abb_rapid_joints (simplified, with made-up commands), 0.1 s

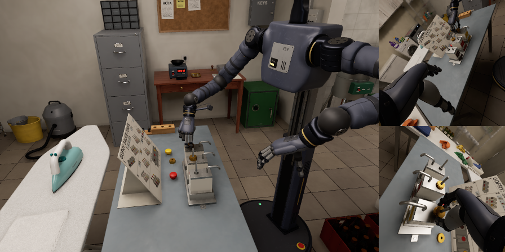R joints 21 33 -38 94 -128 57 156, 498 -137 152, -1 0 -100, 60 80 0, 26, tips 14 27 124, 24 68 125, 6 68 125, -10 41 57, -21 40 52. L joints 74 91 -91 109 114 -46 -51, 419 381 327, 0 0 -100, -57 82 0, 96, tips 15 12 123, 21 -106 124, 4 -106 125, -13 -107 122, -28 -104 102. Torso joints 934. Base. Camera 934 838 807, -36 -81 -46, -91 41 -2
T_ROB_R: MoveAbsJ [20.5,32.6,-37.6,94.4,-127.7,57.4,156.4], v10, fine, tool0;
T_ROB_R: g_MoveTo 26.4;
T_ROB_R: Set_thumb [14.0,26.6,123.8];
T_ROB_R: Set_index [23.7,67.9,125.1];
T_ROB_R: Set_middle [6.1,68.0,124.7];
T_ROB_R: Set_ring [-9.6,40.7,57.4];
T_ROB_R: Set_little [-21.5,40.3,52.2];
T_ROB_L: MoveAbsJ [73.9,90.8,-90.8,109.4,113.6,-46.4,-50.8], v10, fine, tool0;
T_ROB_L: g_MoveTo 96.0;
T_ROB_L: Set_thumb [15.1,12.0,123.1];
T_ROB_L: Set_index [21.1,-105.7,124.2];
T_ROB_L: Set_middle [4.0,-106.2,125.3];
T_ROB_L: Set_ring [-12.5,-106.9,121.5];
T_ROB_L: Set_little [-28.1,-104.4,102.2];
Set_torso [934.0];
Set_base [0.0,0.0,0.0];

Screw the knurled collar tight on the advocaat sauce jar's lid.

T_ROB_R: MoveAbsJ [19.7,32.2,-37.1,95.2,-130.6,57.2,160.3], v40, fine, tool0;
T_ROB_R: g_MoveTo 11.4;
T_ROB_R: Set_thumb [16.6,48.2,117.0];
T_ROB_R: Set_index [22.0,57.3,122.3];
T_ROB_R: Set_middle [5.8,57.7,120.8];
T_ROB_R: Set_ring [-10.6,41.7,56.5];
T_ROB_R: Set_little [-21.1,40.4,52.0];
T_ROB_L: MoveAbsJ [73.9,90.7,-90.8,109.3,113.5,-46.4,-50.8], v10, fine, tool0;
Set_base [-0.1,0.0,0.0];
